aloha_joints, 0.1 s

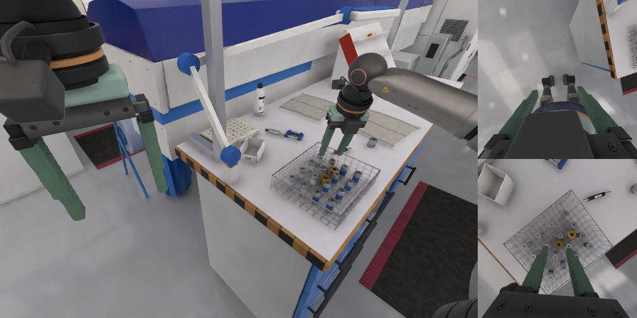R joints 105 78 -94 90 -95 91 39, 451 -496 132, 19 -10 -98, -45 -89 1, 37. L joints 128 11 -89 87 127 -99 80, 348 -5 297, 0 0 -100, 0 -100 0, 80. Torso joints 361. Camera 117 -40 493, 70 -37 -61, -46 -89 0
[2.229, 0.187, -1.550, 1.512, 2.216, -1.735, 1.390, 1.00, 1.827, 1.355, -1.649, 1.575, -1.655, 1.581, 0.680, 0.46, 0.361]

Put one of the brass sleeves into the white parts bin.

[2.230, 0.187, -1.550, 1.512, 2.216, -1.735, 1.390, 1.00, 1.782, 1.344, -1.656, 1.640, -1.767, 1.577, 1.137, 0.46, 0.361]
